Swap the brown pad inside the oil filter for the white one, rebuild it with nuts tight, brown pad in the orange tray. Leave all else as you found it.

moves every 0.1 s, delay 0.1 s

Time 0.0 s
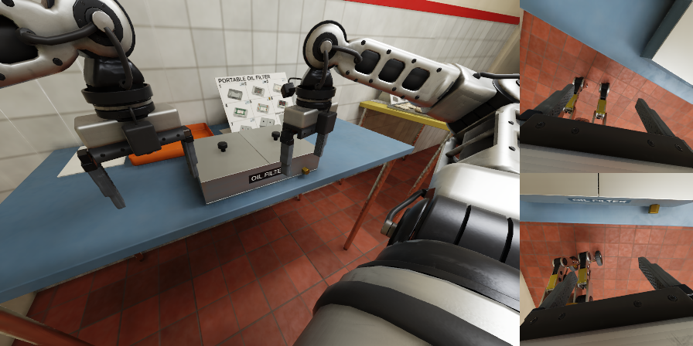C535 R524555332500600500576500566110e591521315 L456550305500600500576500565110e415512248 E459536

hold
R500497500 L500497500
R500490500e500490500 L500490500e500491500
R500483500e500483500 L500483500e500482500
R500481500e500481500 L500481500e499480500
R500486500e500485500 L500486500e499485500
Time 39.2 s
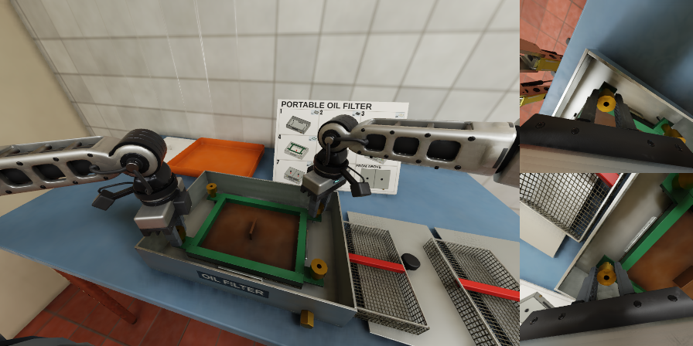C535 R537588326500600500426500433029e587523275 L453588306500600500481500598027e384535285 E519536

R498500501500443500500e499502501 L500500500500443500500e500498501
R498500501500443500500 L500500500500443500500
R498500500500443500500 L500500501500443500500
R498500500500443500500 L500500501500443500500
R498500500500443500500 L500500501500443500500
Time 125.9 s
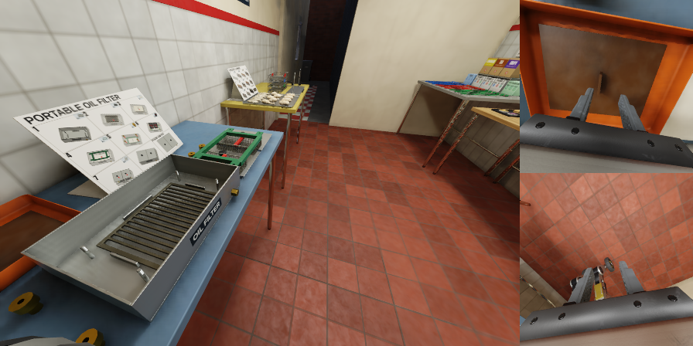C535 R615568275499600500581501441046e627528205 L339580294500600499456499410046e374529232 E519536

L479492455499529499500
L477498450499529499500
L477500448499529499500
L476500448499530499500e506502482
L476500448498530499500
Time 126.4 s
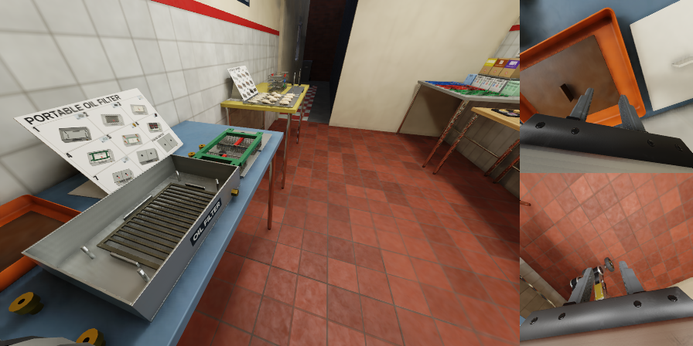C535 R615568275499600500581501441046e627528205 L329576273501600498419500442046e378527221 E519536

L476501448498529500500
L476500448498529500500
L476499448498530500500
L476500449499530500500
R500500500500500499500 L476502450499530501500
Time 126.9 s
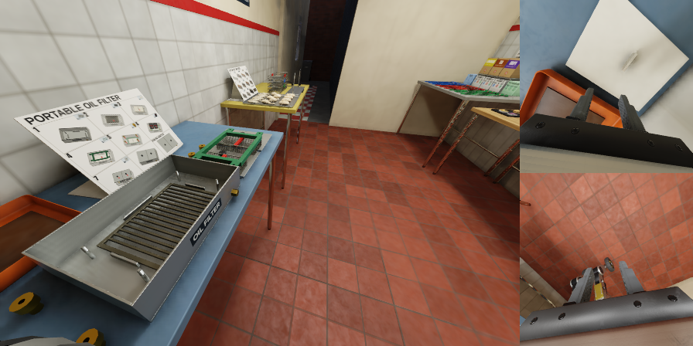C535 R615569275499600500581501441046e627528205 L314576241500600494400500499046e380527215 E519536

L482502462498523501500
L492501483499511501500
hold
hold
hold
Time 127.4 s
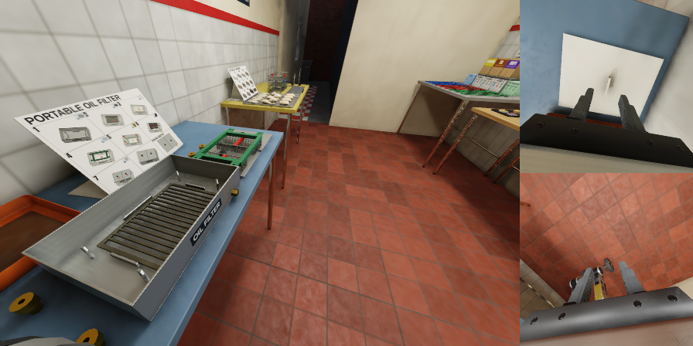C535 R615569275500600500581500441046e627528205 L307576226497600494405499531045e379527216 E519536

hold
L498519503499500499500
L496537506e496524508
L496540507e496525506
L499533504
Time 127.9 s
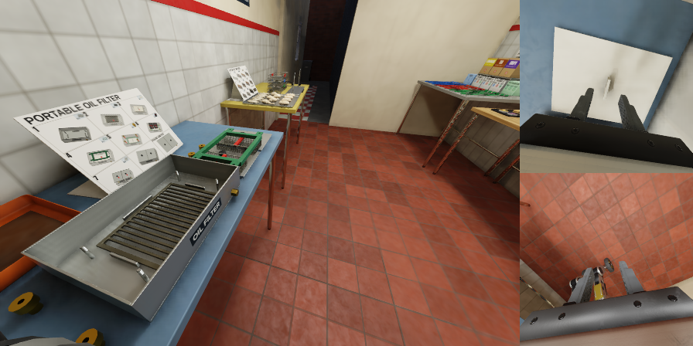C535 R615568275500600500581500441046e627528205 L306584227498600493405500531045e378532218 E519536

L500529501
L500526500
L500516500
hold
hold
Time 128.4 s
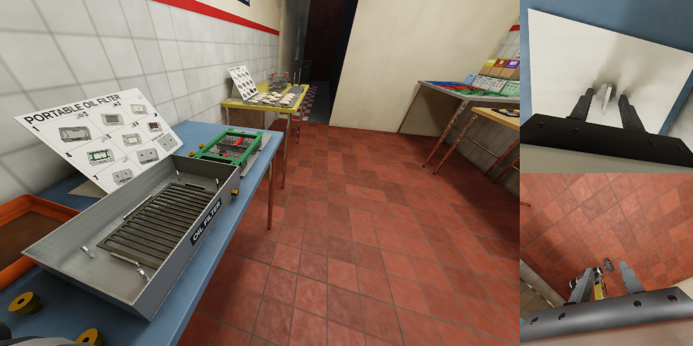C535 R615568275500600500581500441046e627528205 L306599228498600493405500531045e378539219 E519536

L500499500500500500460
L500500500500500500460
L500500500500500500460
L500500500500500500487
hold
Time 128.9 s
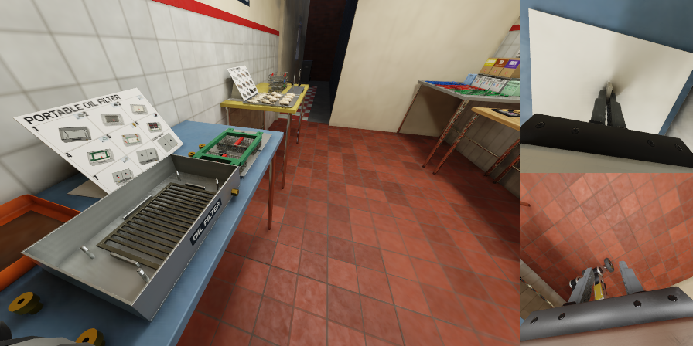C535 R615568275500600500581500441046e627528205 L306599228498600493405500531005e378539219 E519536

hold
L500498501
L500491500
L500481500
L500467500
L500456500
